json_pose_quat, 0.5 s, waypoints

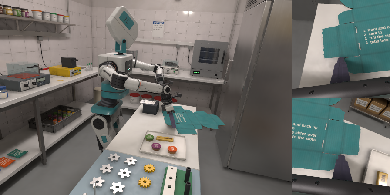R 557 -310 22, 34 4 -94, 20 -98 3, 0. L 486 34 23, 33 10 -94, 22 -98 -3, 0. Base. Camera 534 -1377 566, -15 93 -33, 98 19 7
{"right": {"position": [0.557, -0.310, 0.022], "rotation": [0.001, -0.980, -0.100, -0.174], "gripper": 0.000}, "left": {"position": [0.486, 0.034, 0.023], "rotation": [0.034, -0.979, -0.104, -0.172], "gripper": 0.000}, "base": [0.000, 0.000, 0.000]}

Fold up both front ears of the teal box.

{"right": {"position": [0.550, -0.276, 0.057], "rotation": [0.058, -0.980, -0.101, -0.165]}, "left": {"position": [0.494, 0.002, 0.058], "rotation": [-0.024, -0.979, -0.101, -0.176]}, "base": [-0.001, 0.000, 0.000]}
